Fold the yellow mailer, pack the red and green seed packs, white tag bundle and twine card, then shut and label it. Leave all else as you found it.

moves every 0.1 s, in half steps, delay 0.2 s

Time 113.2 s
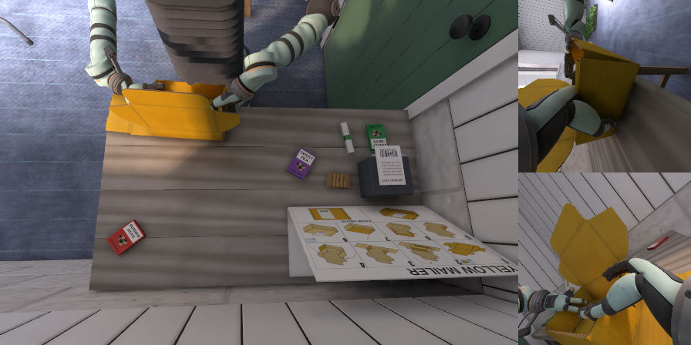C578 R441666335600499498498485401066t519501605i518580605m506580605e389668431 L485679323498580440600499495003t515469604i521453604m503453604e556650400

Rt494499500 L500514502490502503500
Rt494497500
Ri500501500
hold
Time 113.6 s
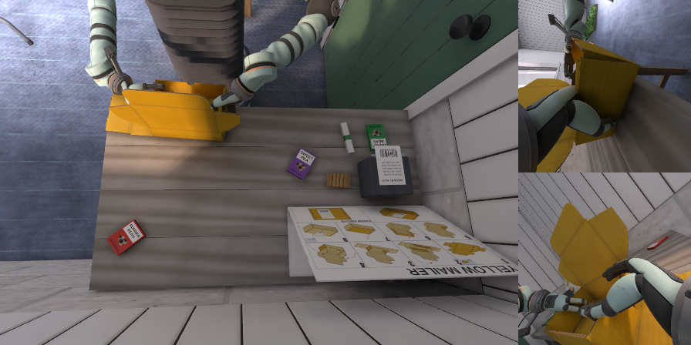C578 R441666335600499498498485401065t519502605i518579605m506580605e389668431 L485679323498581441600500496003t514469604i520453604m503453604e556650400

R500494498
R500474500e478496497
R494452500 Lt501485494i498508497m501504498
R480436501t498497499i500501500m499501500 Lt500501500i500501500m500501500
R460446508496498500500t499493499i500506500m500506500 Li500499500m500499500
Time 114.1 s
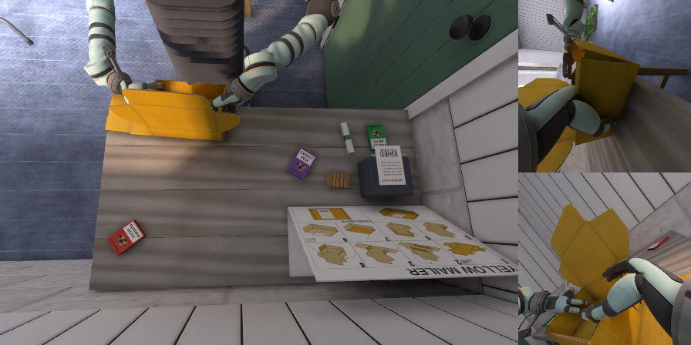C578 R441663335600499498498486401067t514500605i518580605m504580605e384668430 L485680323498581441600500495003t514469604i521453604m503452604e556651401

R441474517492496504500t499490498i500509499m500510500 Lt500501500i500498500m500498500
R437492519487494511500t500492499 L500502502502502500500t500501500i500498500m500497500
R447496517479490515500 L496492500516502499500t500502500i501497500m500497500
R457504514475486517500 L496472500526500499500t499509499i500490500m500491500
